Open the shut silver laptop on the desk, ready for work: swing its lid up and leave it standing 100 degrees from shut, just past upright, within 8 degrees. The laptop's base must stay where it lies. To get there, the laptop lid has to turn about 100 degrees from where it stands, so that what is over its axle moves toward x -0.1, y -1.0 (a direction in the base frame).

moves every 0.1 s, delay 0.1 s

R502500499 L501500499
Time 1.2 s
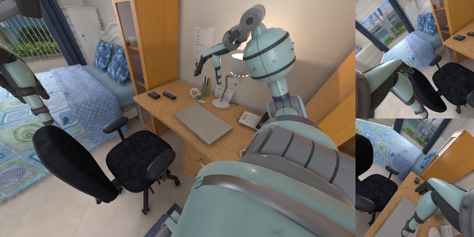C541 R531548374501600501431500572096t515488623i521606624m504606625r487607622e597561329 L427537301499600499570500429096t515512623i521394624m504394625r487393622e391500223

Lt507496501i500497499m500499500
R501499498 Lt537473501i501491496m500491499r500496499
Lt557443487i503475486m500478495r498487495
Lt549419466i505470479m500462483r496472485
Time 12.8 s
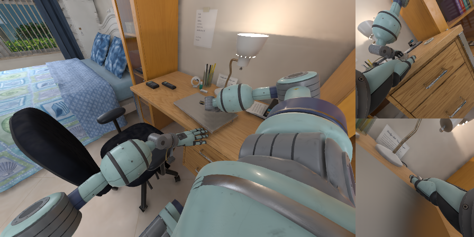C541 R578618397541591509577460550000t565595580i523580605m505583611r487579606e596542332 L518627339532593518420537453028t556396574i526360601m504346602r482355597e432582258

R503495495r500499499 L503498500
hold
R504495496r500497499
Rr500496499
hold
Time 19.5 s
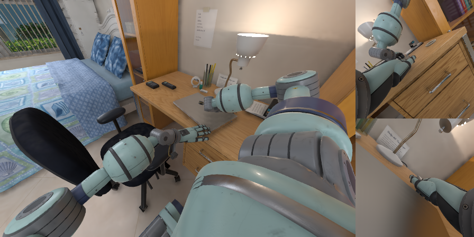C541 R577618397541591509577460550000t565595580i523580605m505584611r487578606e596542333 L519623340531593519420536453028t556396574i527359600m504346602r482355597e432581259

L497510495m500501500
R505496497 L501509498
L503506500
L504503501
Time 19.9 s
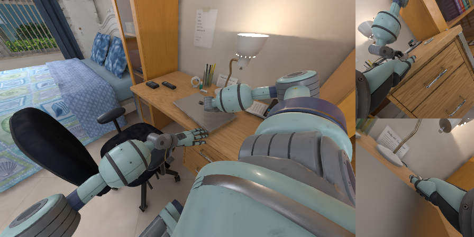C541 R578618397541591509577460550000t565595580i523580605m505584611r487578606e596542333 L517627339531593519420536453028t556396574i527359600m504347602r482355597e432583257

L504500501
hold
Lm500501501
hold
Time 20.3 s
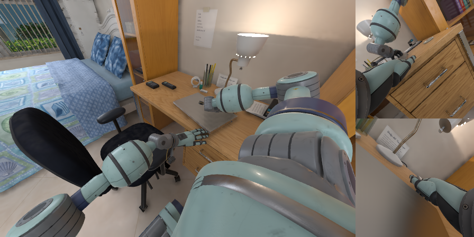C541 R578618397541591509577460550000t565595580i523580605m505584611r487578606e596542333 L518628340531593518420536453028t556396574i527359600m505347602r482355597e434583258

Lm500501501
L502499499
L504499500m500501502
L505500501
L504500501500499501500m499500500
L504500500m498498499
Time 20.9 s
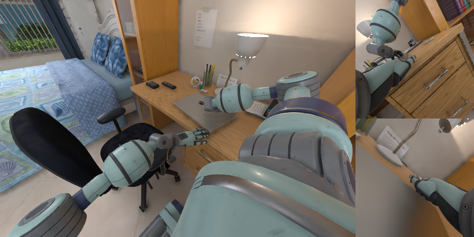C541 R578618397541591510577460550000t565595580i523580605m505584611r487578606e596542333 L519628340532593519420537453027t556396574i527359600m506348604r482355597e435583258

L503499500
L503499500m497498498
Rr499499499
Lm496498497
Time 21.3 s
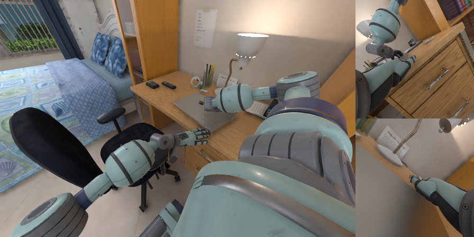C541 R578618397541591509577460550000t565595580i523580605m505584611r487580606e596542333 L520628341532593519420537453028t556396574i527359600m506347603r482355597e435583258

Rr499498499
hold
R504496497r500497499 L502498500m496498498
L503498501m496498498
Rr500496499
L504499501m495497496
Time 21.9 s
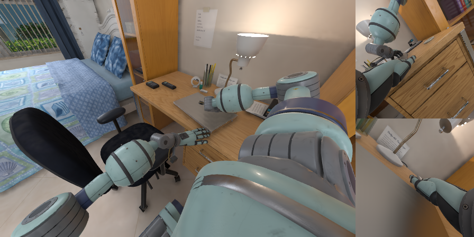C541 R578618397540591509577461550000t565595580i523580605m505584611r486581606e596542333 L520628341531593519420537453028t556396574i527359600m506347603r482355597e436583259

Rr500495499
hold
Rr500494498 Lm495497496
Rr500493498
Lm495497496
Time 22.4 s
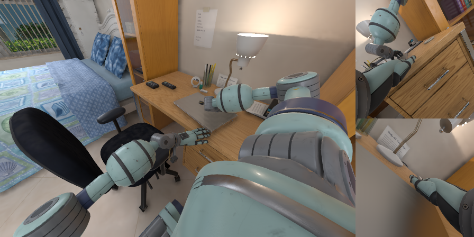C541 R578618397540591509577461550000t565595580i523580605m505584611r486581606e597543332 L520628341532593520420537453028t556396574i527359600m505347603r482355597e436583258

L502497500
Rr501492497 L503496501m495496495
L503496501m495496495
Rr500491497 L503495500
L503494500m495495493
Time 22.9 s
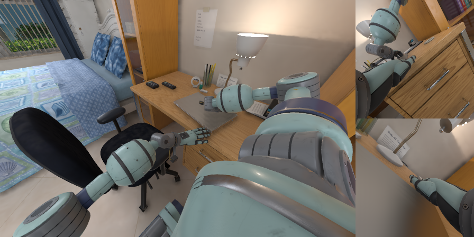C541 R578618397540591509577461550000t565595580i523580605m505584611r487580606e597543332 L521627341532593519420537453027t556396574i527359600m504349604r482355597e436583259

Lm495494492
Rr500491497 L503494500
L503494500m496493492
Rr500491497 L503493501
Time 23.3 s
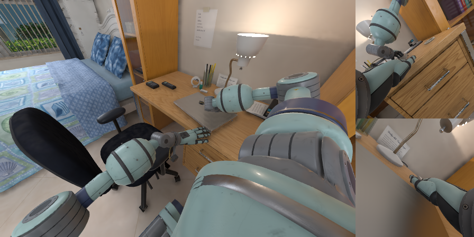C541 R578618397540591509577461550000t565595580i523580605m505584611r487580606e597543332 L520627341531593519420536453026t556396574i527359600m504351606r482355597e436582259

Rr501491497 L503493501m496491490
Rr501490497 Lm496490488
L504494500m496490488
Lm497489486
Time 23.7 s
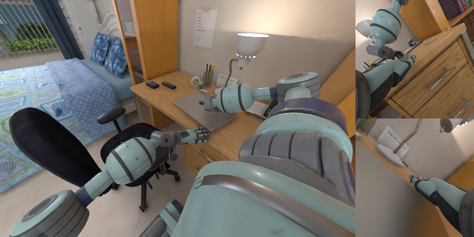C541 R578618397540591509577461550000t565595580i523580605m505584611r487579606e597543332 L520626341531593519419536453026t556396574i527359600m504352608r482355597e436582259

Lm497488484
hold
Lm497487483
Rr500490497 L504493500m497487482
Lm497486481
L504492500
L504492500501500499500m498486480
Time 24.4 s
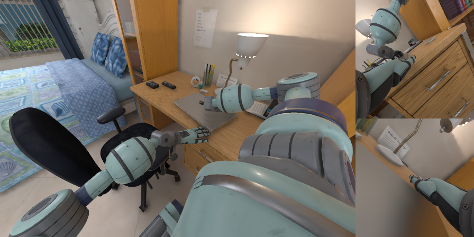C541 R578618397540591509577461550000t565595580i523580605m505584611r487579606e597543332 L520626341530594518419535452026t556396574i527359600m504352608r482355597e436581259

Lm498486479
Rr500491497 Lm498485479
L505492500m498485477
Lm498485478
L506492501m497486478
L507492502m497486479
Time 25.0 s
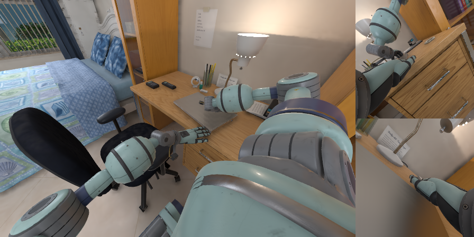C541 R578618397540591509577461550000t565595580i523580605m505584611r487579606e597543332 L520626341530594518419535452026t556396574i527359600m505351607r482355597e436581260

L508492502m497487480
Rr500490497 L509492502m496487480
Rr500489497 L509491501498499496500m495488481
L510490497491498493500m495488481
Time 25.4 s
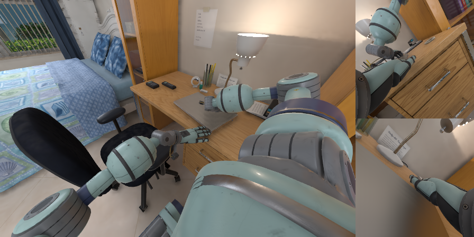C541 R578618397540591509577461550000t565595580i523580605m505584611r487581606e597543332 L521626342530594518419535453026t556396574i527359600m506352608r482355597e437581260

R502496494r500487496 L511489494486497491500m494488481
L510489494485496490500m495484479
L509488494485496490500i500497496m496481477e508499503
R502495494r500487495 L509487494485497490500m496479475e506493505
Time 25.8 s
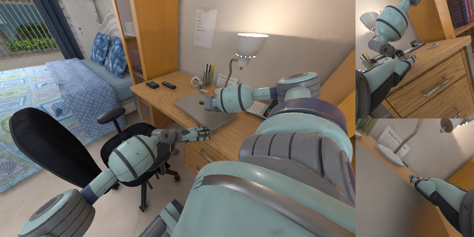C541 R578618397540591509577461550000t565595580i523580605m505584611r486580606e597543332 L524624339542591501426534442023t556396574i527359600m504357607r482355597e439582260

L509485495485497490500m497479475e506493505
R502496494r501486495 L509483495485497490500m498478474
L510482495485497490500m500477473
Rr501486495 L510482496485497490500e508495505
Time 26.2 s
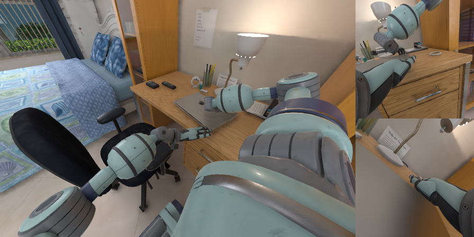C541 R578618397540591509577461551000t565595580i523580605m505584611r486580606e597543332 L526620335554582482433529431024t556396574i527359600m500356607r482355597e440581261

R501495494 L510482496485497490500m501478473e507493506
Rr501486494 L509482497486498490500m502482475e510497504
L507483497486498490500i500498497m503489481e511501502
R502495494 L507484496485498490500m506492486e510499503
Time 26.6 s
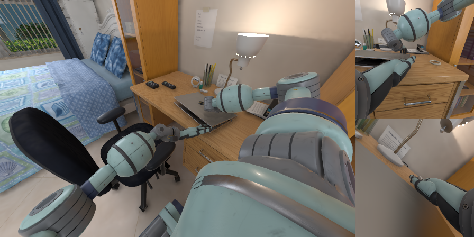C541 R577618397540591509577461551000t565595580i523580605m505584611r487577605e597543332 L528615333564570469440522423031t556396574i528359600m496341593r482355597e440580261

R501495494r500489496 L507484497485498490500i499497495m508494490e509496504
L507484498486498491500i499496494m509495491e509496504
L507484498486498491500i500494492m510496494e508496503
R501495494r500489496 L506485498486498491500i501493490m511497495e507495504
